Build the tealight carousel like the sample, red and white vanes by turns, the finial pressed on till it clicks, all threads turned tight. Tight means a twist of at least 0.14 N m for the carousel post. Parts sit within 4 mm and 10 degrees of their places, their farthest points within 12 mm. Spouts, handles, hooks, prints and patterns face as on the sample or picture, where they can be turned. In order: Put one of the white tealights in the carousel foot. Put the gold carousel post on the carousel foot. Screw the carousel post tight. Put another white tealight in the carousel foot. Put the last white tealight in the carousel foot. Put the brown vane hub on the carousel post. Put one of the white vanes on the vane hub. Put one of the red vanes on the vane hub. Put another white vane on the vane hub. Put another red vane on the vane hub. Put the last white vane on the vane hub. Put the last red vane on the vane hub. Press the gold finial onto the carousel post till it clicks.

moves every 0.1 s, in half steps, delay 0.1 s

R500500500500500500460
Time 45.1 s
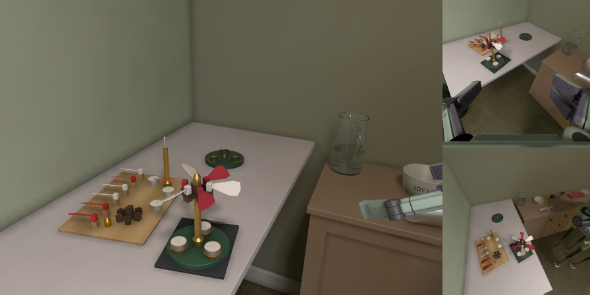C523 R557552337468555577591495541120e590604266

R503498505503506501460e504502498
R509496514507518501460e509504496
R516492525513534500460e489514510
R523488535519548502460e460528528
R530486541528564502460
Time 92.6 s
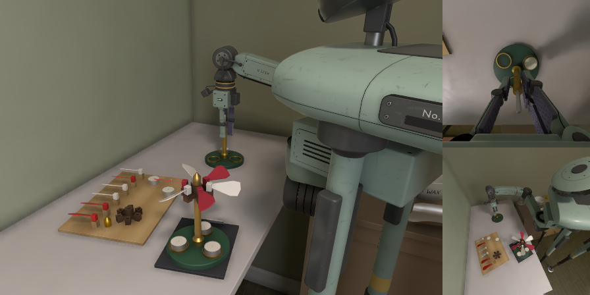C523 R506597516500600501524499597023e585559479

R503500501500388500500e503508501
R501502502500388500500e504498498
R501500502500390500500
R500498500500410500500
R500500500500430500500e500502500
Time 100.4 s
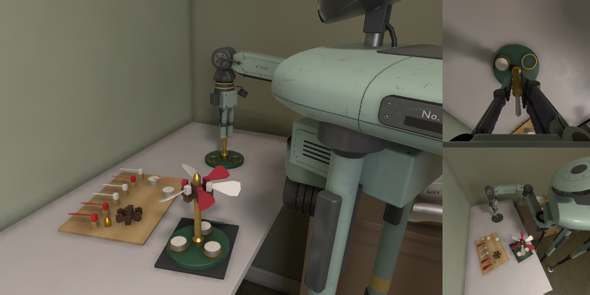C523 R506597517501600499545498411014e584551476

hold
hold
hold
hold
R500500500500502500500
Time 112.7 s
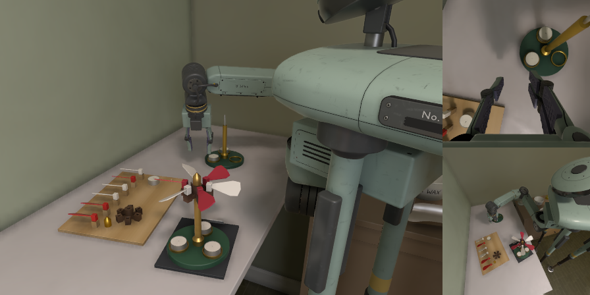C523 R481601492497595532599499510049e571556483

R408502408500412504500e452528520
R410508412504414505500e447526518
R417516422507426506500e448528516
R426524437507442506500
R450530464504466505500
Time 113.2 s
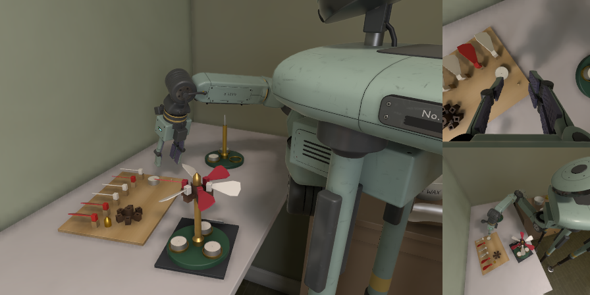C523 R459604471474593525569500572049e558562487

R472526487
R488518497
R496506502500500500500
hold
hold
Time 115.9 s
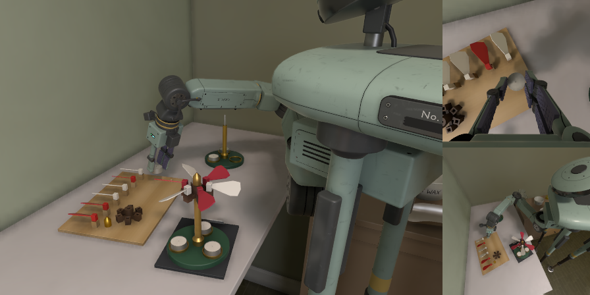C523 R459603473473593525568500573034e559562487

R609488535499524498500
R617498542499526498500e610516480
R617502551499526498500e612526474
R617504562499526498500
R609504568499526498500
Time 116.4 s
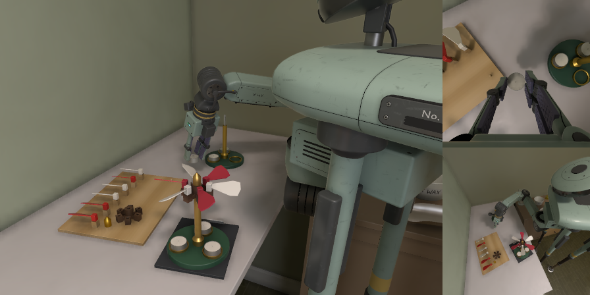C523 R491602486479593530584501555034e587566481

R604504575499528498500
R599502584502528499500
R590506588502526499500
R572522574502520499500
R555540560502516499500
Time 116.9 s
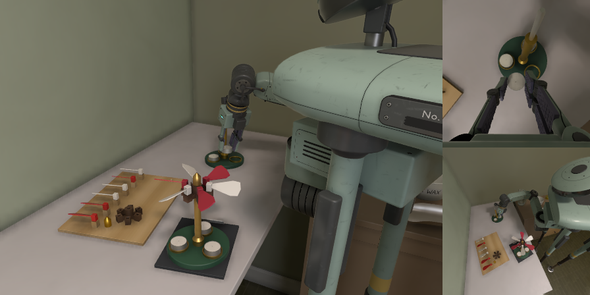C523 R512604505486593534593500537034e606572471

R530542535
R511536515
R504520503
hold
hold
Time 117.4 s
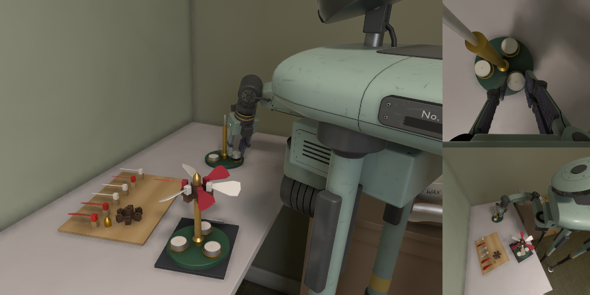C523 R517611510488593535594500533034e609576469

hold
R498506501
R497510504
R498512501
R500510500
R500510500
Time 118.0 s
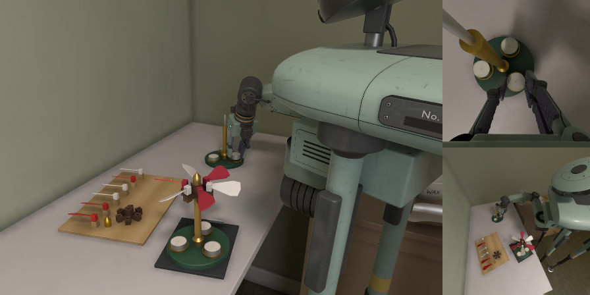C523 R516613510488593535594500534034e609577469

R500508500
R500506500
hold
hold
R500500500500500500540
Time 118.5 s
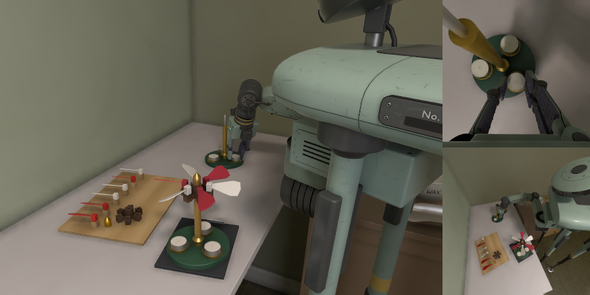C523 R516614510488593535594500534034e609578469

R500500500500500500540
R500500500500500500540
R500500500500500500538
hold
hold
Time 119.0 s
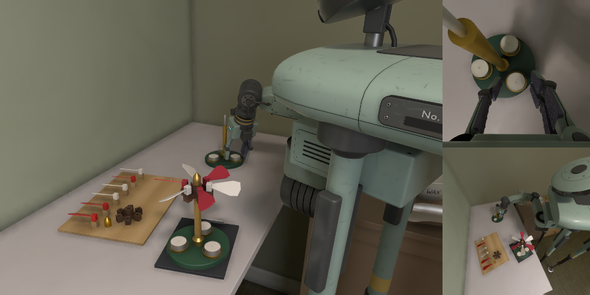C523 R516614510488593535594500533064e609578469

hold
hold
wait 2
R500496500
R502490499
R503482496e498498501
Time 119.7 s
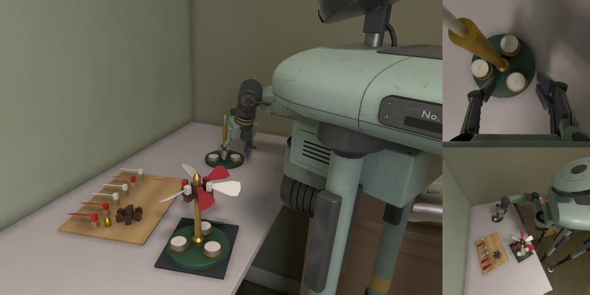C523 R516614510488593535594500534077e609577469

R504474494
R492466479500498500500
R477454456499492498500
R456452430496478497500
R436464411494462496500
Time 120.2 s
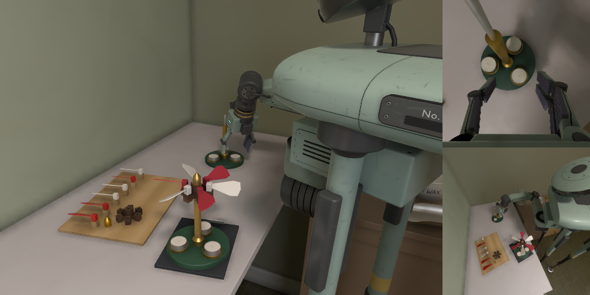C523 R513605503487593534593499537077e606572470

R422480400494450496500
R415490394492444497500
R415494394493444499500
R415498394494444501500e422500541
R416498396496444502500e418504541
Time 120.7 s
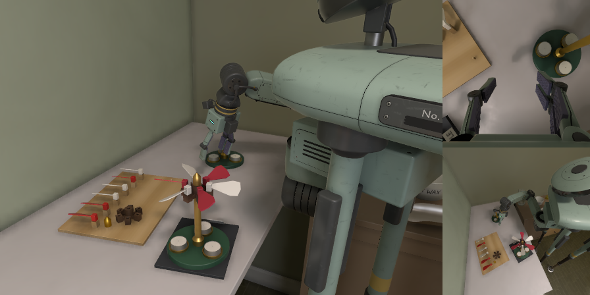C523 R493600477477595521567500574077e590569480

R413498395498444505500e410506538
R413498395499444507500
R416500396499444507500
R416502396500446509500
R415504399501448511500
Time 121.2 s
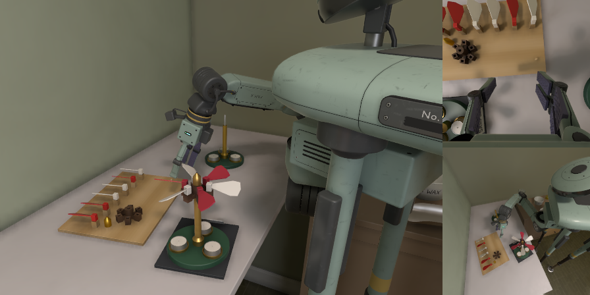C523 R471600450466594506523502597077e565568488

R417510404503452512500
R420518414503460512500
R435524436502474508500e419512501
R456526463500488504500
R477522484499496503500
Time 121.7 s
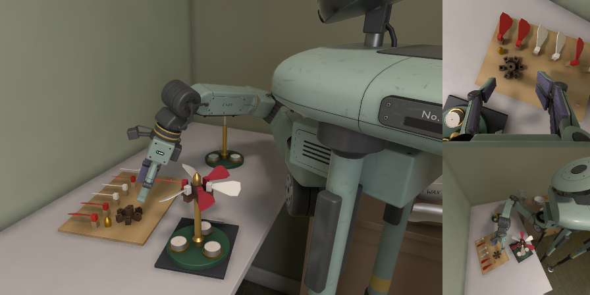C523 R451604429459591495489500599077e542569489

hold
hold
hold
hold
R494512501
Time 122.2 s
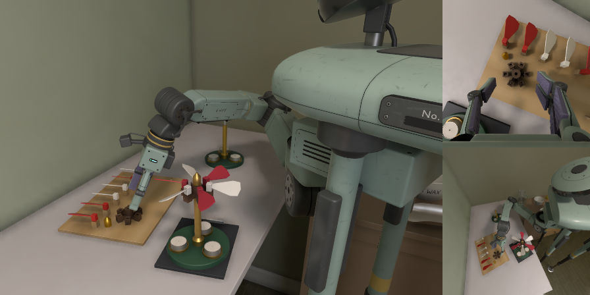C523 R450606428458591495488500599077e541570489

R488524499
R484536499
R481542498
R486534498
R490522498
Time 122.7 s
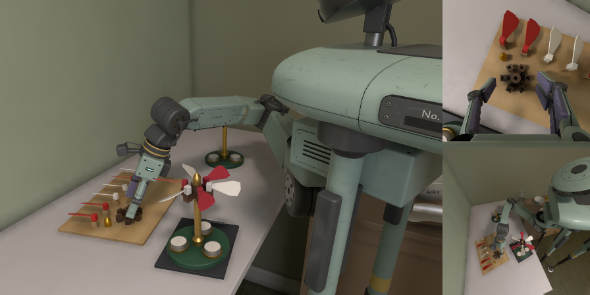C523 R446614427458591495488500599077e538574489

R496510500
hold
hold
hold
R502500499500500500484
hold
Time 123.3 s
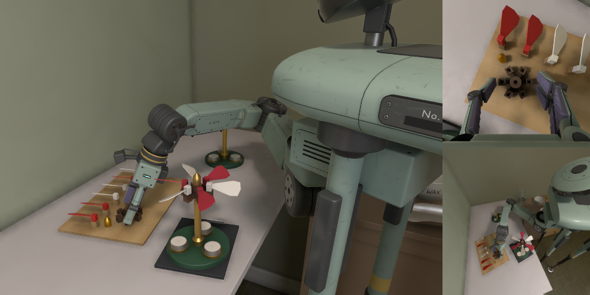C523 R445616427458591495488500599074e538574489

R500500500
hold
hold
hold
R500494500500500500495
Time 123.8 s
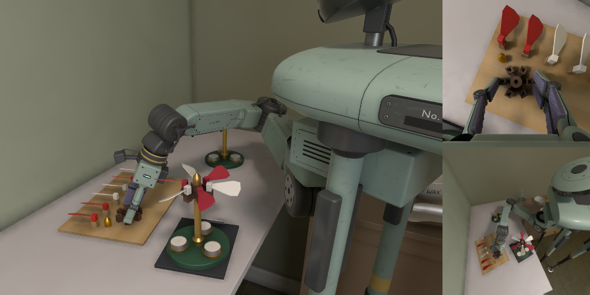C523 R445616427458591495488500599065e538574489

R500482500
R506462508500504500500
R515440524499508498500
R532428549497522495500
R549430572495540489500
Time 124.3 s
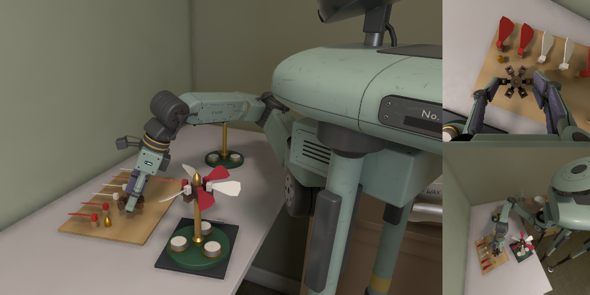C523 R449604432459591497496501600065e543569489

R560440587496552486500
R566448597496560486500
R566456599498560486500e569464487
R568460603499562487500e568468484
R571462604502562490500e569466479
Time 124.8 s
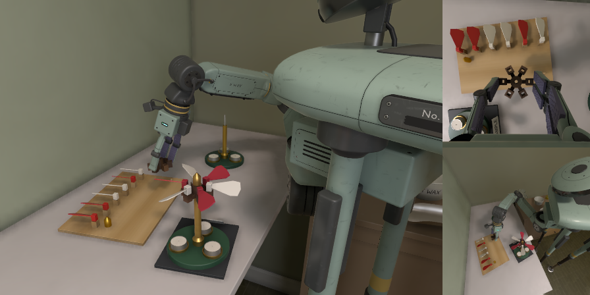C523 R466591457472595511545503589065e561559486

R571462604504562494500e570464474
R570462602506562495500e562466473
R571462604507564497500
R571462604508564498500
R568462603510562502500
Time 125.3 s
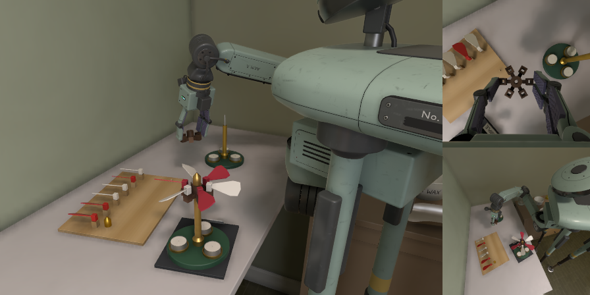C523 R484581483486595527586498551065e578551479

R569462605512562503500
R571464604515560504500
R570470602513554505500
R564478594513542505500e530496484
R550492574509526505500
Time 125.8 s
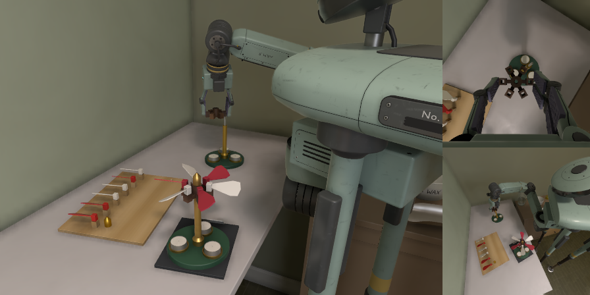C523 R502572509499591540600499505065e587545472

R531506547505512502500
R515510524
R504506509
hold
hold
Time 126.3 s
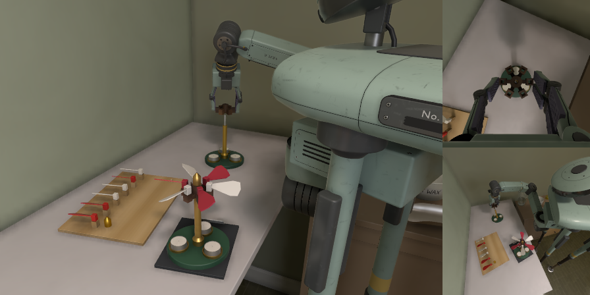C523 R507574515500590543600500500065e590547471

hold
R499506498
R497512499
R497518499
R500520500
R500524500
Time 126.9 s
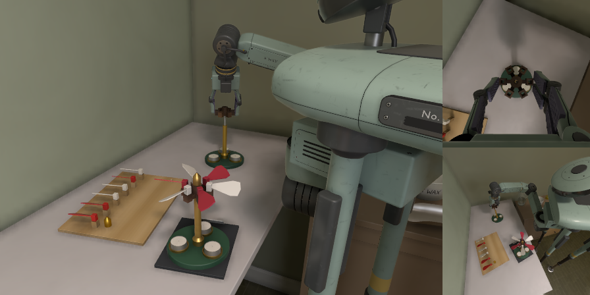C523 R506577515500590543600500500065e591548472

R500528500
R500530500
R500530500
R500524500
R500516500
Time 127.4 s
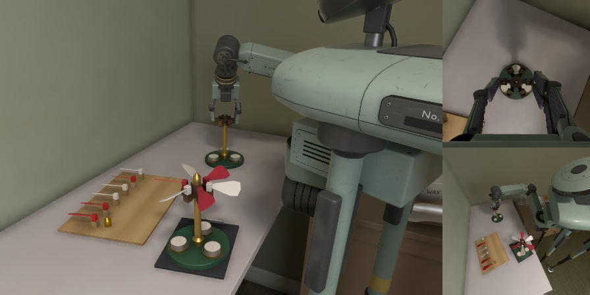C523 R506584515500590543600500500065e592551473

R500508500
hold
hold
R500500500500500500510
hold
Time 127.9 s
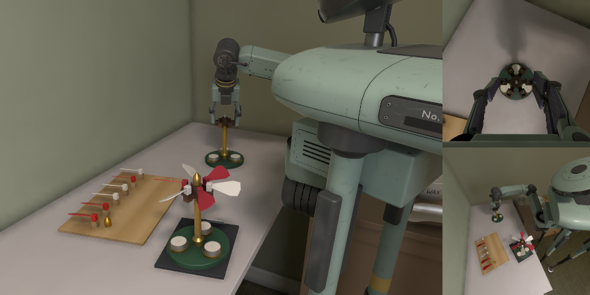C523 R506585515500590543600500500070e592552473

hold
hold
R500498500
R499490498
R498480496
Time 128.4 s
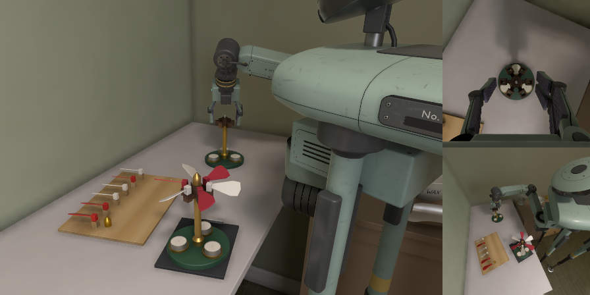C523 R506584515500590543600500500075e592551473

R500472496
R490468489499498498500
R469468477496494497500
R441480464493480490500
R416498453487462482500
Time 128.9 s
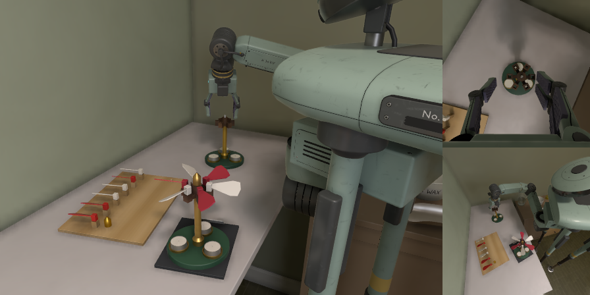C523 R500577510500592540600497506075e586546473

R399512446482448475500
R396522443477442475500e391506536
R396526443476438478500
R394530444477438480500
R397532445479438483500
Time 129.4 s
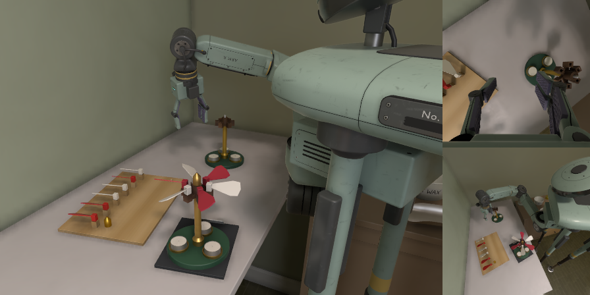C523 R473582496504597523581484556075e558547481

R397534445475438485500
R398538446474438488500
R401544449475438490500
R412552453477442493500
R429558462483456497500e433528494
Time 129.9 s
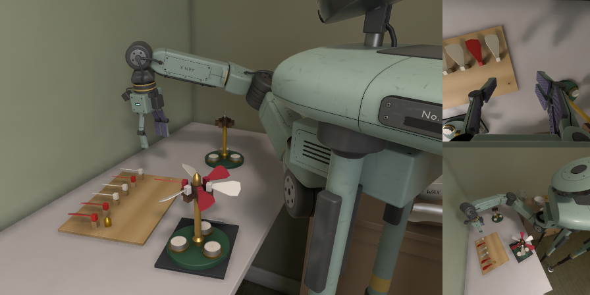C523 R447593482508600504537494593075e529556483

R451554475489472501500e462514494
R474540488
R492524497
R498512501
hold
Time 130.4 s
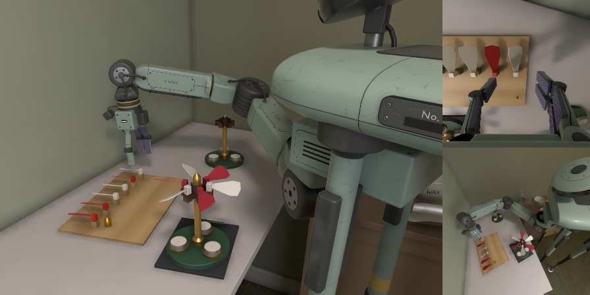C523 R440602479508600500525498597075e524559482

R500500500500500500500
hold
R500502500500500500460
R500508500500500500460
R500514500500500500460
R500518500500500500460
R501518502500500500460
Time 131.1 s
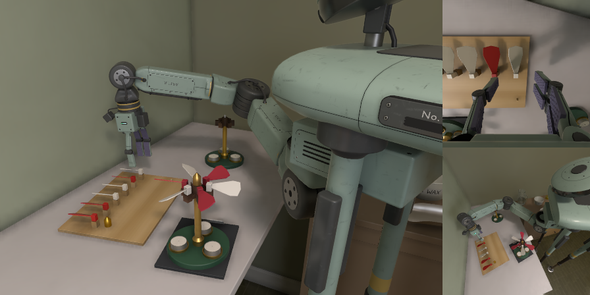C523 R440605479508600500525498597056e524560483

R501516502500500500463
R500516500
R500516500
R500516500
R500516500
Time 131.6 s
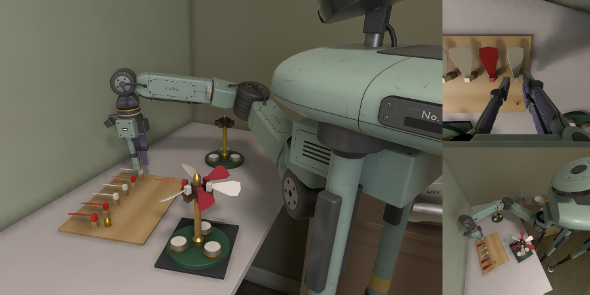C523 R440609479508600500525498597019e524562483

R500512500
R500506500
hold
hold
R500500500500500500481
hold
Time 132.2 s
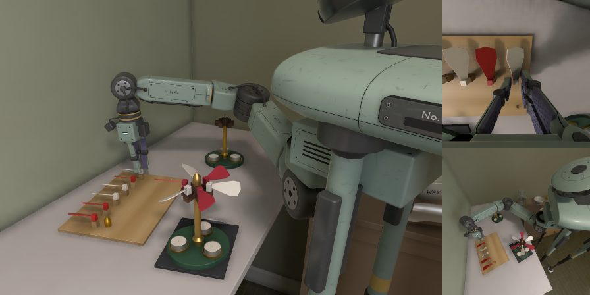C523 R440611479508600500525498597019e524563484

hold
hold
hold
hold
hold
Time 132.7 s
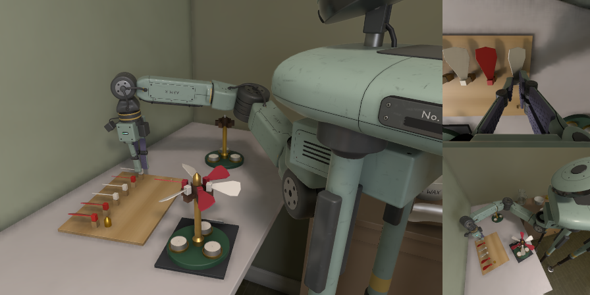C523 R440611479508600500525498597010e524563484

hold
R500494500
R500484500
R500470500
R500458500
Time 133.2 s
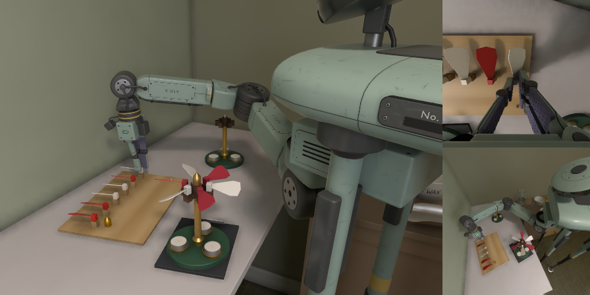C523 R440608479508600500525498597010e524561483

R507446506500502500500
R521436517500506500500
R547434533500514500500
R569436549501526502500
R585442559501536502500
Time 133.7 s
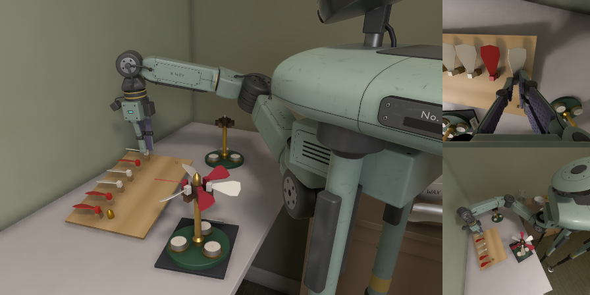C523 R451592487507600500538498593010e532554483

R592448565498540501500
R592458565498538501500
R590468564500536500500
R555482538500522500500
hold
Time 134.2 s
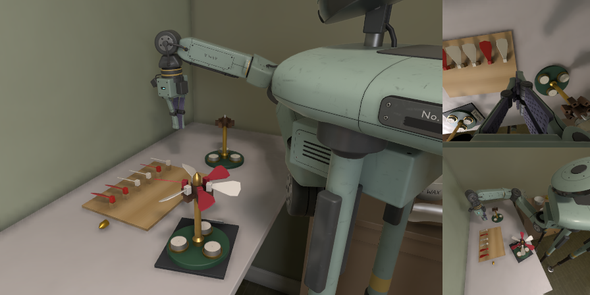C523 R471583500505600497562499579000e551549483

R498502501501500497500
hold
hold
R490512493500498500519
R479528488500496500500
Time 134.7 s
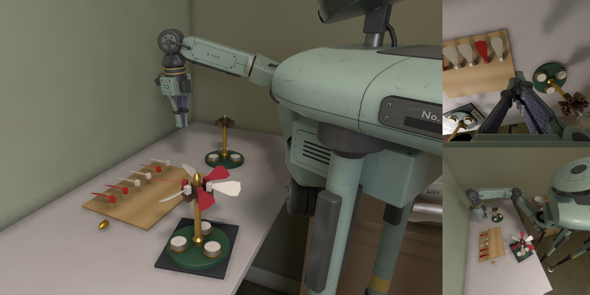C523 R470584500506600498562498579000e550550483

R464552479501490502500
R457566474501482502500
R462574476501478502500
R470572483501480502500
R483558492501488502500
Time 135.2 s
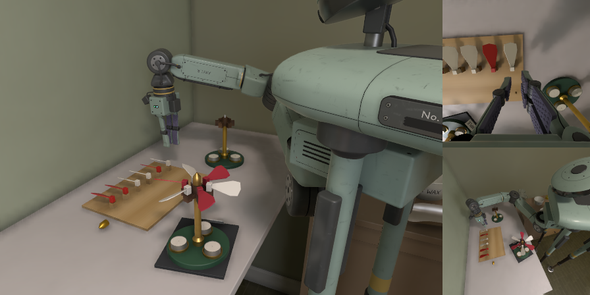C523 R461600495506600499549498587019e545557486

R494538496
R499518498
hold
hold
hold
R499512498
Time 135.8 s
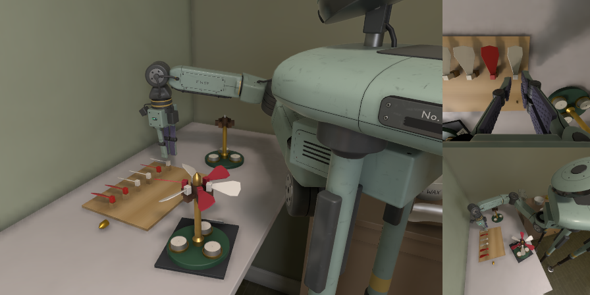C523 R460606494505600499548498588019e545560487

R499526498
R500528500
R500522500
R500512500
hold
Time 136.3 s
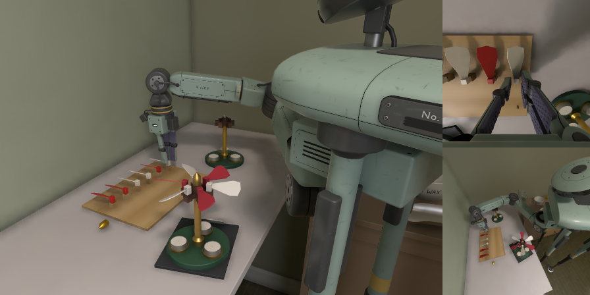C523 R460611494505600499548498588019e546562487

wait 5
R500500500500500500490
hold
hold
hold
hold
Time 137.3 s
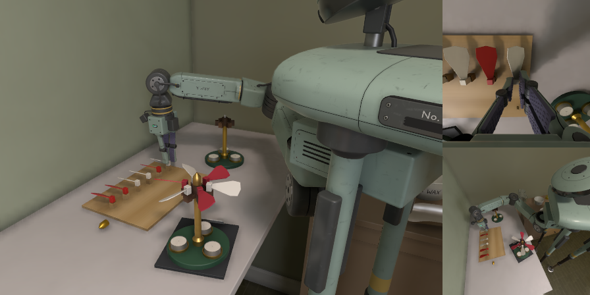C523 R460611494505600499548498588011e546562487

hold
hold
R500498500
R500494500
R500490500
R500490500
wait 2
